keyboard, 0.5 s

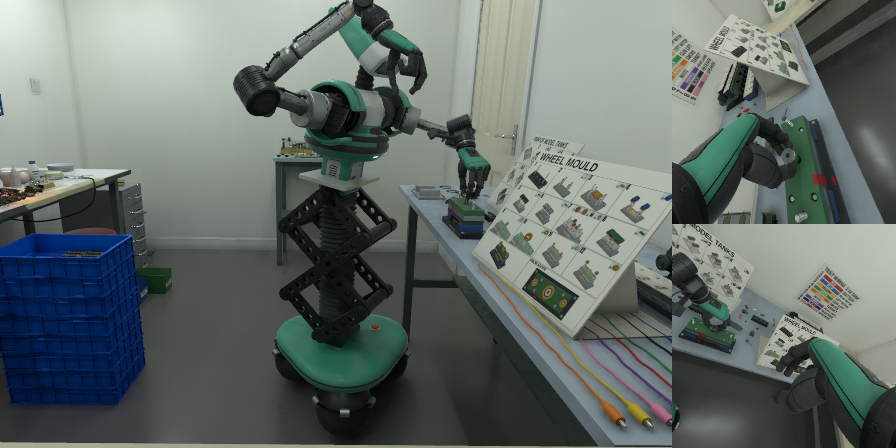R 167 -39 1137, 1 100 0, 97 -1 -25, 24, tips 15 27 125, 23 66 126, 6 67 125, -10 40 66, -21 39 59. L 398 252 1303, 1 100 0, -28 0 96, 18, tips 15 -29 125, 24 -63 126, 5 -61 125, -11 -43 56, -22 -42 51. Base. Camera 1164, 0 26 97, 100 -2 0

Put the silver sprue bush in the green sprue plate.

R> x1 L> f1 w2 k1 j3 x15 middle 1 0 0
